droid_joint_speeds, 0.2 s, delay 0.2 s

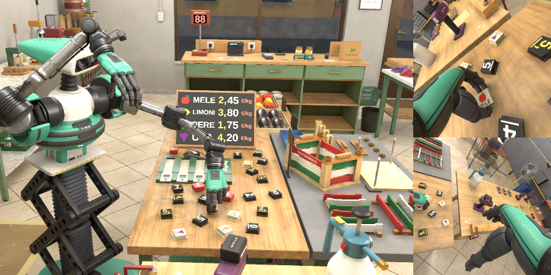R joints 123 35 -66 83 -101 107 -136, 516 -153 462, 0 0 -100, 100 0 0, 96, tips 15 -12 123, 21 106 124, 4 106 125, -13 107 122, -28 104 102. L joints 79 27 -74 57 90 -54 -31, 660 108 23, 1 0 -100, -60 80 0, 36, tips 15 -20 125, 24 -72 126, 6 -71 126, -10 -40 66, -21 -39 59. Torso joints 249. Base. Camera 1392 -973 775, -54 77 -35, 82 58 2

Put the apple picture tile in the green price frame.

[0.00, 0.00, 0.00, 0.01, 0.00, 0.00, 0.00, 0.00, 0.000, 0.000, 0.000, 0.000, 0.000, 0.000, 0.000, 0.000, 0.000, 0.000, 0.000, 0.000, 0.000, 0.000, 0.000, 0.00, 0.01, 0.00, 0.01, 0.00, 0.00, 0.00, 0.82, 0.007, -0.066, -0.016, -0.002, 0.030, -0.007, 0.000, 0.032, -0.011, 0.000, 0.000, -0.007, 0.002, 0.000, -0.008, 0.000, 0.000, 0.000, 0.00]
